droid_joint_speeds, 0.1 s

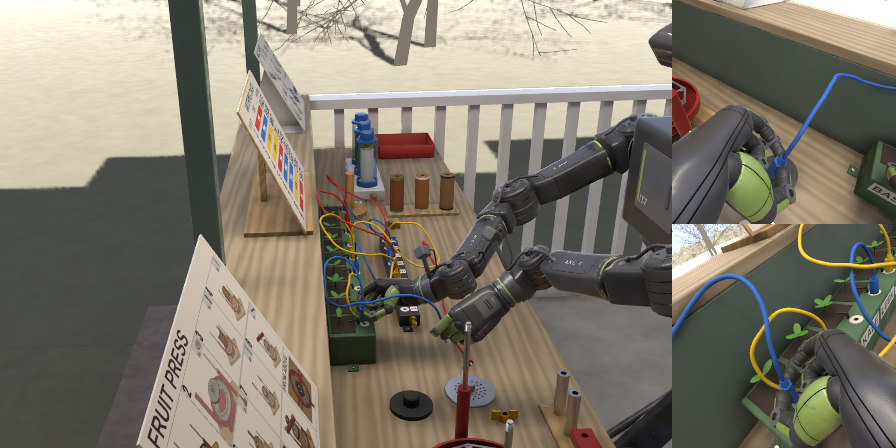R joints 66 -3 -89 50 1 -70 166, 708 10 102, 78 33 -53, 39 -92 0, 2, tips 17 35 106, 18 58 108, 6 45 63, -10 44 55, -22 42 50. L joints 89 46 -111 113 22 -67 155, 570 168 156, 51 -45 -73, -66 -75 0, 1, tips 15 -36 105, 18 -59 107, 6 -45 62, -10 -43 55, -22 -42 51. Torso joints 401. Base. Camera 810 1330 886, -4 -92 -40, -100 5 -2

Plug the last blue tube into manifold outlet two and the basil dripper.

[0.00, 0.07, 0.01, 0.11, 0.00, -0.04, -0.01, 1.00, 0.000, 0.000, 0.000, 0.000, 0.000, 0.000, 0.000, 0.000, 0.000, 0.000, 0.000, 0.000, 0.000, 0.000, 0.000, -0.02, -0.04, 0.01, -0.02, 0.00, -0.02, 0.01, 1.00, 0.000, 0.000, 0.000, 0.000, 0.000, 0.000, 0.000, 0.000, 0.000, 0.000, 0.000, 0.000, 0.000, 0.000, 0.000, 0.000, 0.000, 0.000, 0.00]
